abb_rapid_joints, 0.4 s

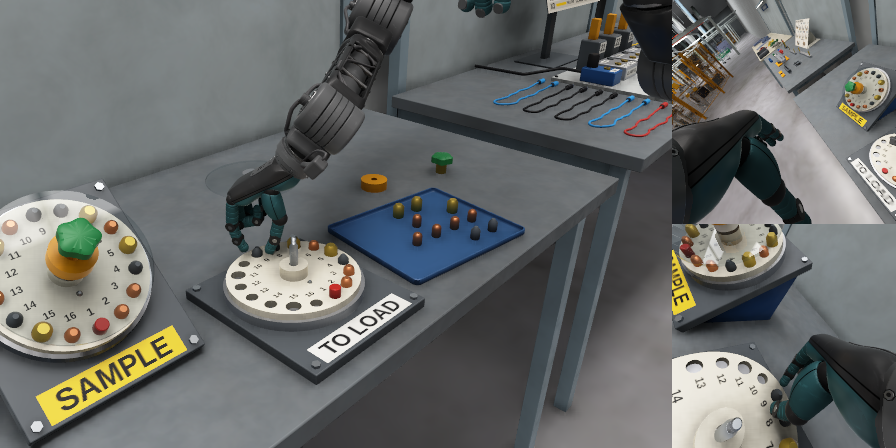R joints 19 17 -38 77 -13 -83 92, 536 -238 57, 0 -1 -100, 55 -83 1, 14, tips 15 27 124, 16 66 126, 7 45 64, -10 42 57. L joints 27 -7 -20 122 -11 -115 15, 499 94 436, 0 0 -100, -100 0 0, 96, tips 15 12 123, 21 -106 124, 4 -106 125, -13 -107 122. Torso joints 562. Base. Camera 1038 378 507, -65 -60 -47, -68 73 1
T_ROB_R: MoveAbsJ [18.6,16.9,-38.2,76.9,-13.0,-82.9,92.3], vmax, fine, tool0;
T_ROB_R: g_MoveTo 13.7;
T_ROB_R: Set_thumb [15.2,26.9,124.3];
T_ROB_R: Set_index [15.7,66.1,125.6];
T_ROB_R: Set_middle [6.6,45.0,64.4];
T_ROB_R: Set_ring [-10.2,41.7,57.5];
T_ROB_L: MoveAbsJ [27.0,-6.9,-20.5,122.2,-10.9,-114.8,14.6], vmax, fine, tool0;
T_ROB_L: g_MoveTo 96.0;
T_ROB_L: Set_thumb [15.1,12.0,123.1];
T_ROB_L: Set_index [21.1,-105.7,124.2];
T_ROB_L: Set_middle [4.0,-106.2,125.3];
T_ROB_L: Set_ring [-12.5,-106.9,121.5];
Set_torso [562.1];
Set_base [0.0,0.0,0.0];

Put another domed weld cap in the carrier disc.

T_ROB_R: MoveAbsJ [17.6,18.0,-38.2,81.7,-12.6,-86.3,91.7], vmax, fine, tool0;
T_ROB_R: g_MoveTo 14.6;
T_ROB_R: Set_thumb [15.2,26.2,124.3];
T_ROB_R: Set_index [15.2,67.7,125.7];
T_ROB_R: Set_middle [6.6,43.8,70.9];
T_ROB_R: Set_ring [-10.2,40.6,64.8];
